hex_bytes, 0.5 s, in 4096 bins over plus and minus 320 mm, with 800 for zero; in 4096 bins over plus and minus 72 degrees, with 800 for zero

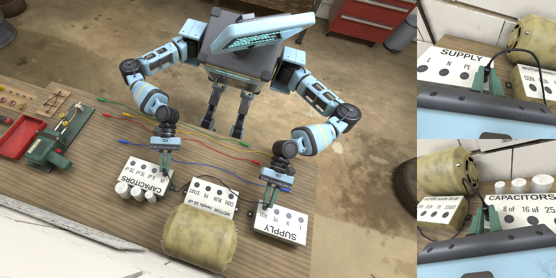R -117 784 284, -2 39 -92, -100 1 2, 12. L 268 782 160, -30 39 -87, -95 1 32, 12. Base. Camera 1777, 6 88 47, 100 -7 0

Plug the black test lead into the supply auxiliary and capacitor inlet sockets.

78580383A8047D9801FFA78480283D8047E07F7FFF800800800
